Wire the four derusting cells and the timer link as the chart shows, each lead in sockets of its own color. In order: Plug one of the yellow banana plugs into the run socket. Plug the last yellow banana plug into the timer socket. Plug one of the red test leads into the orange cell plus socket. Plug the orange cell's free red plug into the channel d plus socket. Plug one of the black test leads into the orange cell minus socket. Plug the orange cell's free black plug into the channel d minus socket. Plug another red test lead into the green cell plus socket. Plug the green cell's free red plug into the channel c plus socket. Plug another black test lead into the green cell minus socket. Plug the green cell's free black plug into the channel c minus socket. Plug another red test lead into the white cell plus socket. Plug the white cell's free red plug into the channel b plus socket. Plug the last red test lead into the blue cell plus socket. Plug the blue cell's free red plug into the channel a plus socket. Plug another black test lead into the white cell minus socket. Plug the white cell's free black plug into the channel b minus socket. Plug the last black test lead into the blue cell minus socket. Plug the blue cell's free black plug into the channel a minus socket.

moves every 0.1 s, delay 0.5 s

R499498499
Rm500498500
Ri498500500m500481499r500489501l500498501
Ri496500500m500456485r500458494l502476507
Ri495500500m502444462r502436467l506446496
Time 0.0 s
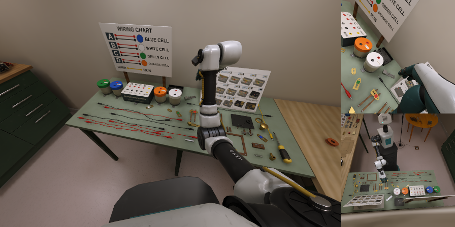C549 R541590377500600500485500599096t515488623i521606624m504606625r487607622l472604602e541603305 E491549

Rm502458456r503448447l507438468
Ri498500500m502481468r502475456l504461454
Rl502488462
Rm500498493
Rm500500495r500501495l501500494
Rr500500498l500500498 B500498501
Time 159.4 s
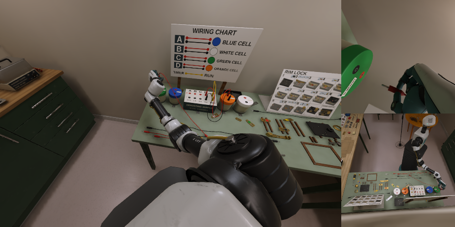C550 R482616429548527584413499550000t518536606i519556608m507545562r490542556l478542551e513616308 E462550

hold
hold
R500513498499500502500
R501528498498500503500
R501533498498500503500
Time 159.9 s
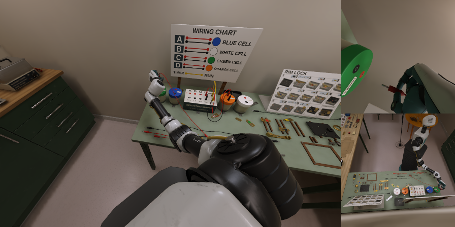C550 R482615429548527584413499550000t518536606i519556608m507545562r490542556l478542551e514616308 E462550

R500524499
R499515499
R500510498
R500504498
hold
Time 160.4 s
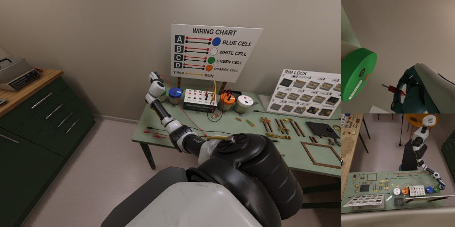C550 R482621429547529583413498550000t518536606i519556608m507545562r490542556l478542551e515617308 E462550

hold
hold
R500500499t501519488i504481487r500501500
R500503498i504481486
R500508498t502519487
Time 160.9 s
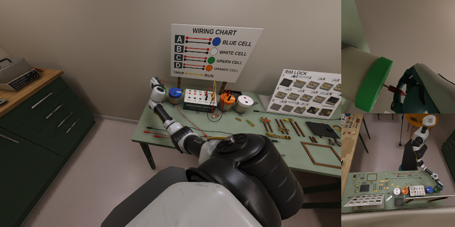C550 R482629429547530583413497550000t518536606i519556608m507545562r490542556l478542551e516618307 E462550

R501512497
R501515497t502519488
R501516496
R501517496
R501515497
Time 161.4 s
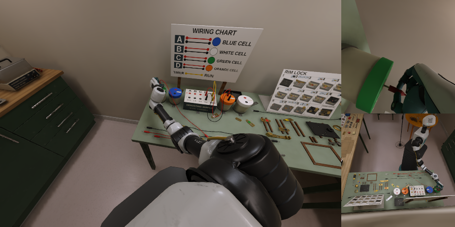C550 R482630429547530583413497550000t518536606i519556608m507545562r490543556l478542550e516617307 E462550

hold
R501512497
hold
hold
R501507498t503510495i502489493
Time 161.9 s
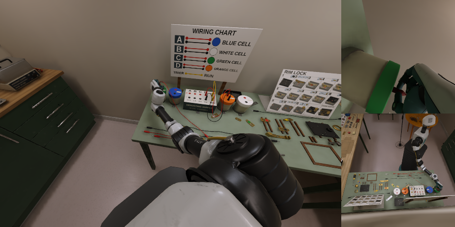C550 R482634429547530583413496550000t515537606i519556609m507545562r490543556l478542550e516618308 E462550

R500504498t501500500i500499500
R500502499t500498500i500502500
R500499499t500495502i500504500
R501495499t500495500
R500491499i500503500
R500478499501500497500t501500499i499503499m500499503r500499502l500499502
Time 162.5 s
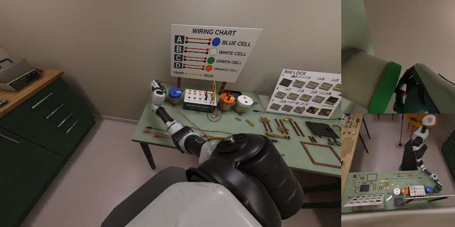C550 R482634429546530583413496550000t514537605i518557609m507545562r490543556l478542550e516618308 E462550

R499465500501500495500t503501500i500502499m500498507r500497504l500499503
R498469500t503501501i500501499m500499508r500498506l501498506
Rm500499507r500499503l501499503
Ri500499500m500500505r500500502l501498504
Rt501500500m500500504r500500502l501498503
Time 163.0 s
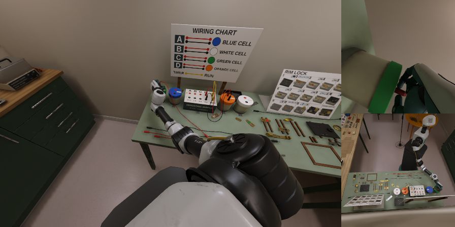C550 R482634429547531583413498550007t514531605i518561609m507545562r490543556l478542550e516618307 E462550

hold
Rr500500502l500500502
Rr500500502
R500497499501500500500r500500502
Rr500500502
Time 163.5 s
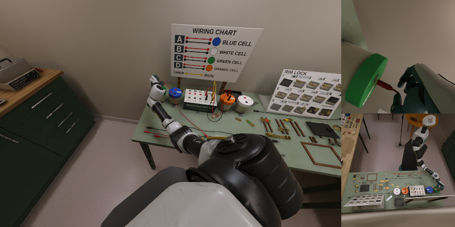C550 R482625429548528583413501550005t517532606i518562608m507543572r490540562l479539556e515617307 E462550

hold
hold
R500496498t500494500i499506499
R500495498t499487501i498513499
R498495496t499487502
R496495493t499489501
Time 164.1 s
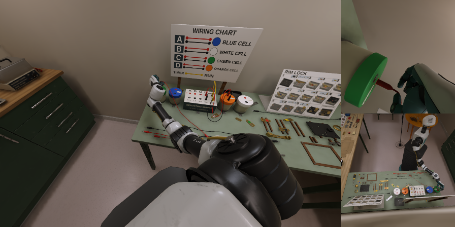C550 R482625429548527583413500550005t517532606i518562608m507543574r490540566l478539559e515617307 E462550

R493493487t499496499
R490491481t500499499
R486488474498500501500t500501499
R485487468496500502500
R483486458494500503500
R484490450491500505500
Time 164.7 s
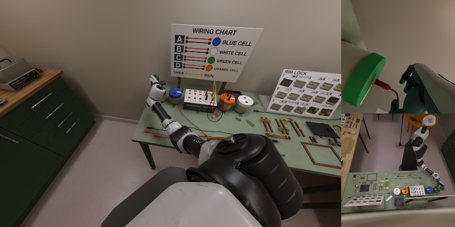C550 R482624428548527583413500550025t517519608i516574607m507544574r490540566l478539559e514617307 E462550

R495497448486500508500
R510505453480500510500
R528514463474498507500
R539520471470494502500
R546523473468487494500
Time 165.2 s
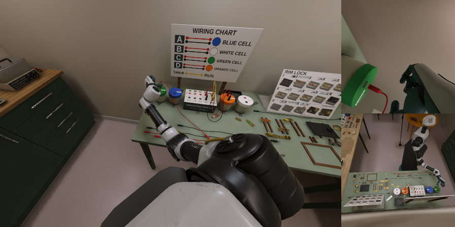C550 R476619416547532582413501550026t517519606i516575607m507544574r490540566l478539559e510621298 E462550

R549524470468482489500
R551524467469477484500
R552523465471473482500
R551521465472471482500
R551520464472470484500
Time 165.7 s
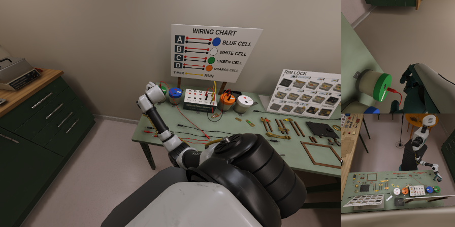C550 R482625396540562568411507546026t517519606i516575607m507544574r490540566l479539559e516626292 E462550

R552519463472470486500
R553518462471469488500
R555517461470470492500
R556516459468472495500
R555514459469477499500
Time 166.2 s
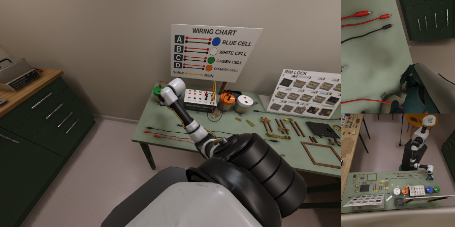C550 R504637380536581547409542498026t517519606i516575607m507544574r490540566l479539559e546622302 E462550

R551512461471482502500
R546509466474488504500
R540507471478492504500
R532505477483496504500
R525503481487499503500
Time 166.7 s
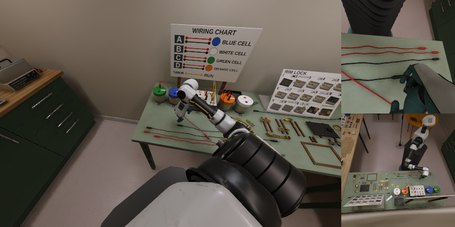C550 R529647360532591524434540437026t517519606i516575607m507544574r490540566l479539559e575605306 E462550

R515501489492500502500
R506499495
hold
hold
hold
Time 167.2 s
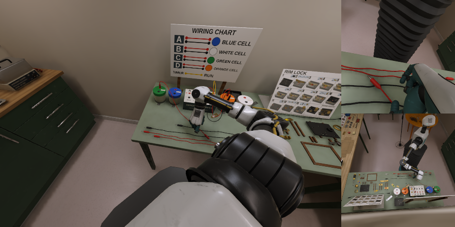C550 R548653343525597493449507414026t517519606i516575607m507544574r490540566l479539559e590588307 E462550

hold
hold
R499500500
hold
hold
hold
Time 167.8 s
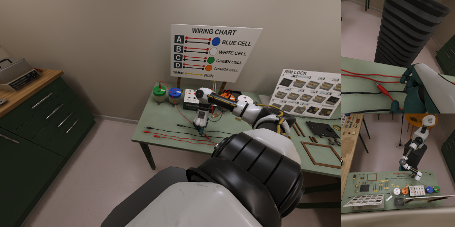C550 R552653340523596486449500414026t517519606i516575607m507544574r490540566l479539559e592585307 E462550

R505506494500498499500t500505500i500495500
R510513489500497499500
R513518485499496499500
R513518486500497500500i500495500
R508517490500498500500
R503514495t500501500i500497500
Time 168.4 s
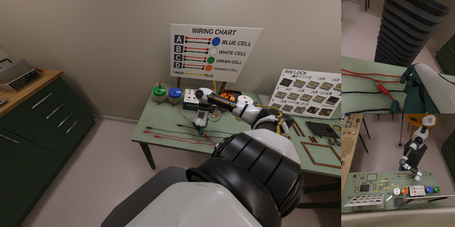C550 R552654340523596486449500414026t517519606i516575607m507544574r490540566l479539559e592586307 E462550

R499510499t501503500
R499505500t501504500
Rt500501499i500498499
R499499499t500505498i501493498m500500497r500500498l500501498
Rt500501500i500498500m499500500r500500499l501500500
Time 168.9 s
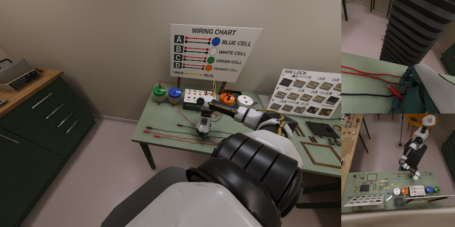C550 R558662335525596487453500412017t517524606i517567607m507544574r490540566l479539559e593587303 E462550

Rt501506499i501496499m500500498r500500498l501500499
Rt500499501i499504501m500500502r500500501l500500501
Rt500503501i500497501l500500501
Rt500502501
hold
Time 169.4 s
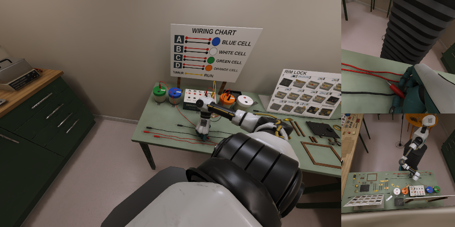C550 R558665335525596487453500412010t517528605i518563606m507544573r490540565l478539558e592591302 E462550

Rt500504500i500495500
Ri501495500
Rt500503500i501495500
Rt501501498i501498498
Rt501508495i501492495m500500497r500500498l500500498
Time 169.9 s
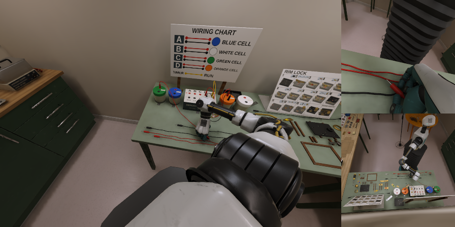C550 R558665335525596487453500412005t517532607i518561608m506543574r490540566l479539559e592591302 E462550

Rt502514491i502487491r500500497l501500497
Rt502515492m500500497
R499497500t502516492i502486491m500500497r500500497l501501497
R499493499m500500497r500500497
R499489500i500485491m500500497l500500498
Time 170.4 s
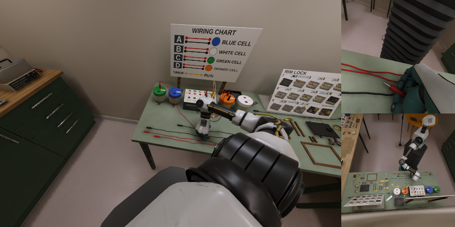C550 R558665335525596487453500412002t518534606i519557608m506543574r490540566l479539559e592591302 E462550

R500487499t504515492m500500497r500500497l500500498
R500486500
R499485500t505515492m500500497r500501497l500501498
R499487499
R499492499m500500497r500501498l500501498
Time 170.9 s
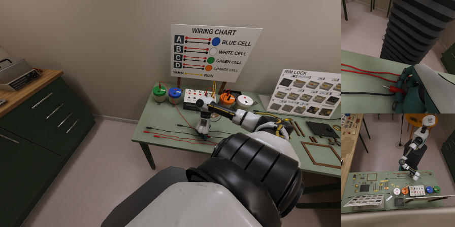C550 R558664335525596487453500412000t516537605i521556607m507544569r490540561l479540555e592591302 E462550

hold
hold
Rm500501499r500501499l500501499
R499499500
R498499505503501497500
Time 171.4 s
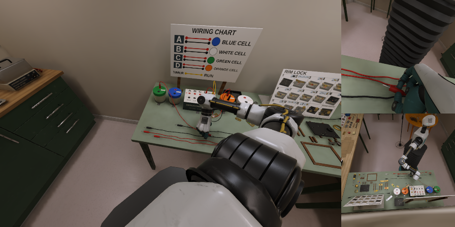C550 R558658335525596487453500412000t517536605i519556607m507544565r490541558l479540552e595582305 E462550

R498498510507502495500r499502499
R496497517512504492500
R496497523516506490500
R495496529521509489500
R495494534525511489500
R494490539529513489500
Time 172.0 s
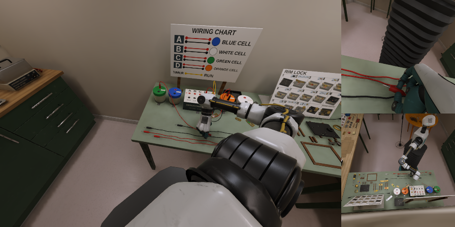C550 R558658336525596488453501412000t517536605i519556607m507545563r490542556l478542551e595581305 E462550

R493486543533515490500
R492478547536516491500
R492471549538516493500
R492465549538517496500
R492463547538517499500
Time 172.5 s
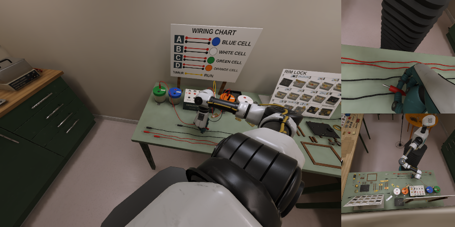C550 R557657348540591510446533423000t517536605i519556607m507545563r490543556l478542550e595581306 E462550

R493463545538518503500
R493466543538518508500
R495472539536519512500
R496477536534519514500
R498481535533519516500
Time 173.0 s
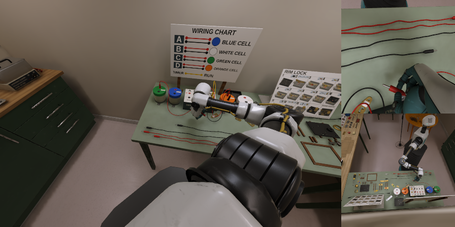C550 R555646372559569543438572470000t517536605i519556607m507545563r490543556l478542550e595581306 E462550

R500482536533518516500
R504483536532517514500
R507484534531515512500
R509487530527514509500t505515491
R509491525522512507500t503516491
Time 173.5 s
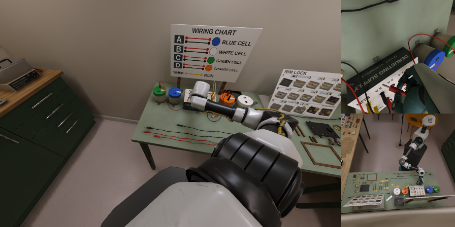C550 R553630392568547557429562533000t517536605i519556607m507545563r490543556l478542550e593588304 E462550

R508495520517510505500
R506497515513507503500
R503498508508504502500
hold
hold
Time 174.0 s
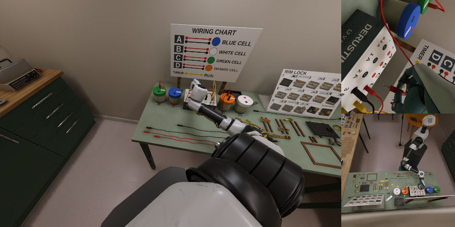C550 R556622409574534558434518573000t517536605i519556607m507545563r490543556l478542550e581606300 E462550

hold
hold
hold
R500497499
hold
